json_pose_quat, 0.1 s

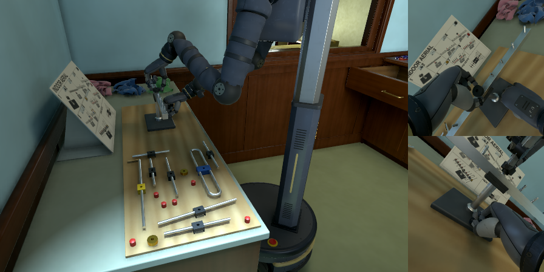R 473 162 791, 26 24 -94, 71 60 35, 0, tips 34 67 99, 20 42 63, 5 40 64, -10 37 58, -22 37 55. L 483 211 949, 0 -1 -100, -96 -29 1, 17, tips 15 -25 124, 15 -71 125, 7 -43 74, -10 -40 66, -21 -39 59. Base. Camera -166 1140 1298, 37 -80 -46, -91 -42 -1
{"right": {"position": [0.473, 0.162, 0.791], "rotation": [0.068, 0.412, 0.893, 0.167], "gripper": 0.000, "thumb": [0.034, 0.067, 0.099], "index": [0.020, 0.042, 0.063], "middle": [0.005, 0.040, 0.064], "ring": [-0.010, 0.037, 0.058], "little": [-0.022, 0.037, 0.055]}, "left": {"position": [0.483, 0.211, 0.949], "rotation": [0.004, 0.802, -0.598, 0.001], "gripper": 0.017, "thumb": [0.015, -0.025, 0.124], "index": [0.015, -0.071, 0.125], "middle": [0.007, -0.043, 0.074], "ring": [-0.010, -0.040, 0.066], "little": [-0.021, -0.039, 0.059]}, "base": [0.000, 0.000, 0.000]}

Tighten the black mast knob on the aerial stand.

{"right": {"position": [0.473, 0.161, 0.777], "rotation": [0.073, 0.414, 0.894, 0.157], "thumb": [0.033, 0.061, 0.104], "index": [0.020, 0.042, 0.064]}, "left": {"position": [0.485, 0.213, 0.947], "rotation": [0.004, 0.816, -0.579, -0.003], "gripper": 0.015, "thumb": [0.015, -0.028, 0.124], "index": [0.015, -0.072, 0.125], "middle": [0.007, -0.044, 0.074], "little": [-0.021, -0.039, 0.060]}, "base": [0.000, 0.000, 0.001]}
